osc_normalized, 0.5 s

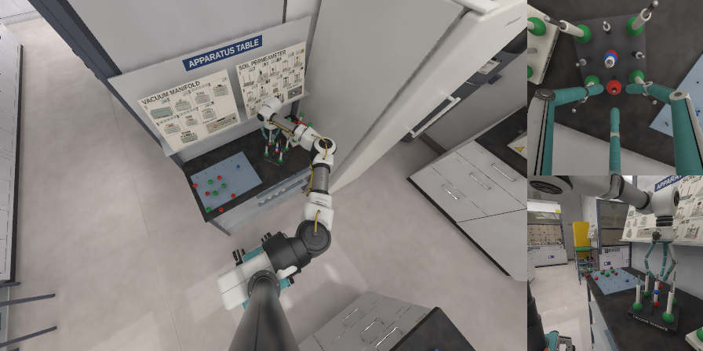R 681 -407 143, 2 1 -100, 0 100 1, 41, tips 0 -28 199, 23 13 199, -23 13 199. Base. Camera 37 -38 1111, 39 -19 -90, -45 -89 0

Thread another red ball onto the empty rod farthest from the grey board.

[-0.292, 0.319, 0.361, -0.004, 0.008, 0.161, 0.49, 0.000, 0.007, 0.003, 0.000, 0.000, 0.000, -0.001, 0.008, 0.003, 0.000, 0.000, 0.000]
